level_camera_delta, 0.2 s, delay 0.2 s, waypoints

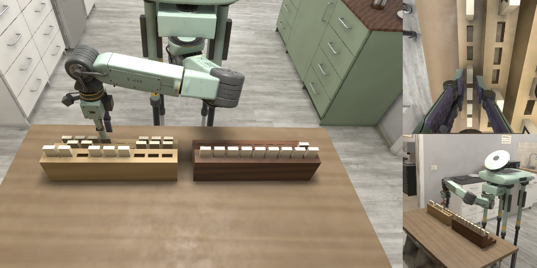R -262 645 579, 0 100 0, 5 0 -100, 18. Base. Camera 742, 5 74 67, 100 -7 0

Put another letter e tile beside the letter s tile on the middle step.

R500513500500499500499 B500500500
